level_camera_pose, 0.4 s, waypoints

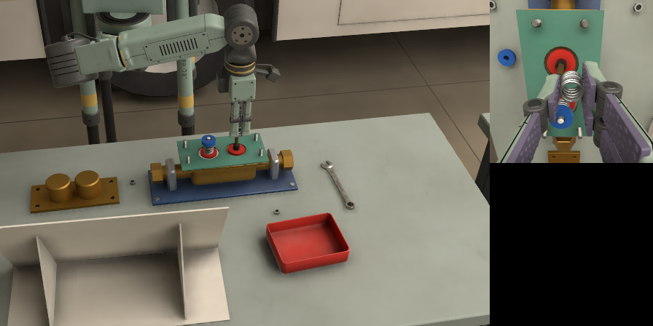R 14 956 1254, 0 100 0, 20 0 -98, 20. Base. Camera 1130, 2 65 76, 100 -3 0
R504739564500600500520500402020 B500500500

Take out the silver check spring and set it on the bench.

R507748546500600500520500402011
